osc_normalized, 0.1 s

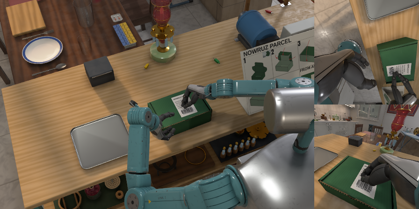R 585 89 114, -1 53 -85, 100 2 0, 0, tips 15 41 124, 21 51 126, 4 49 124. L 479 199 181, 37 -86 -36, 34 -23 91, 50, tips 15 -14 124, 22 -79 125, 4 -80 125. Base. Camera -315 533 1367, 59 -21 -78, -38 -93 -4

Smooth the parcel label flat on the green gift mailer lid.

[-0.030, -0.004, -0.038, 0.000, 0.000, 0.000, 1.00, 0.000, 0.000, 0.000, 0.000, 0.000, 0.000, 0.000, 0.000, 0.000, 0.000, 0.000, 0.000, 0.000, 0.000, 0.000, -0.05, 0.000, 0.000, 0.000, 0.000, 0.000, 0.000, 0.000, 0.000, 0.000, 0.000, 0.000, 0.000]
